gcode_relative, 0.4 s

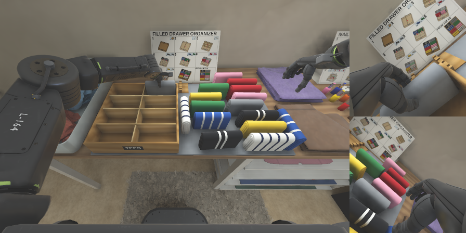R 524 -420 261, 0 0 -100, 100 0 0, 63, tips 12 1 105, 18 77 106, 4 77 106, -10 77 102, -23 78 90. L 715 76 119, 14 -3 -99, -99 0 -14, 32, tips 12 -17 105, 17 -61 105, 4 -62 105, -11 -62 102, -23 -58 92. Base. Head 0 50. Camera 131 -2 546, 64 0 -77, 0 -100 0

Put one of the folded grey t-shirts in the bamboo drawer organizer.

T1 G91 G1 X0.0 Y0.0 Z0.0 A0.0 B0.0 C0.0 S62.3
T2 G91 G1 X-0.2 Y0.3 Z-6.6 A0.0 B0.0 C0.0 S16.8
T2 M100 (thumb) -0.4 4.0 1.0
T2 M100 (index) -0.7 -1.5 0.1
T2 M100 (middle) 0.8 -1.6 0.6
